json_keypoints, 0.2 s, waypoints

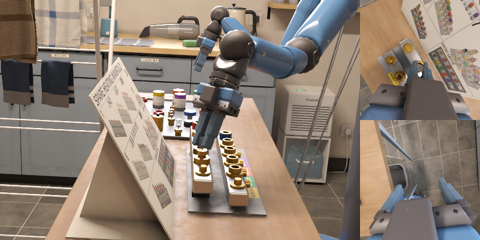R 518 -323 953, 34 0 -94, 0 -100 0, 94. L 526 787 979, 29 37 -88, 77 -63 -1, 15. Base. Camera 576 1924 1338, 0 -96 -27, -100 -2 5
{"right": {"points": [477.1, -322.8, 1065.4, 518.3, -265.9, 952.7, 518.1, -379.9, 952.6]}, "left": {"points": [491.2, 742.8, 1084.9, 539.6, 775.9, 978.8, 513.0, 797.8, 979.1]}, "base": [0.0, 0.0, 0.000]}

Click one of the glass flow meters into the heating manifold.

{"right": {"points": [477.2, -323.0, 1065.3, 518.3, -266.0, 952.6, 518.2, -380.0, 952.6]}, "left": {"points": [490.2, 743.7, 1078.5, 533.3, 781.3, 972.5, 517.6, 794.2, 972.6]}, "base": [0.1, -0.2, 0.000]}
